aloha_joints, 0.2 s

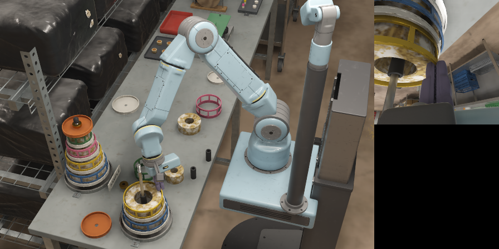R joints -8 32 38 121 -12 39 78, 354 301 135, -22 23 -95, -71 -71 -1, 1. Torso joints 514. Base. Camera -85 1289 1382, 24 -70 -68, -95 -30 -3
[-0.143, 0.556, 0.663, 2.108, -0.201, 0.685, 1.357, 0.01, 0.514, 0.000, 0.000, 0.000]

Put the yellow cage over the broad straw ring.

[-0.140, 0.559, 0.667, 2.104, -0.203, 0.691, 1.355, 0.00, 0.514, 0.000, 0.000, 0.000]
